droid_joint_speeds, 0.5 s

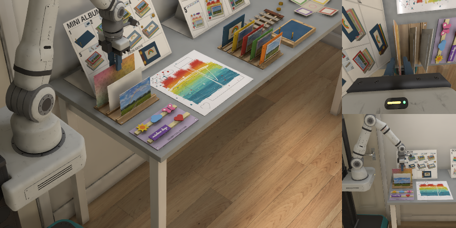R joints -14 19 124 0 37 11, 465 101 147, -1 0 -100, 5 -100 0, 22. Torso joints 508. Base. Camera -565 -1176 1286, 55 53 -64, 70 -71 1

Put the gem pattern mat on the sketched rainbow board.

[0.00, 0.00, 0.00, 0.00, 0.00, 0.00, 1.00, 0.000, 0.000, 0.000, 0.000]
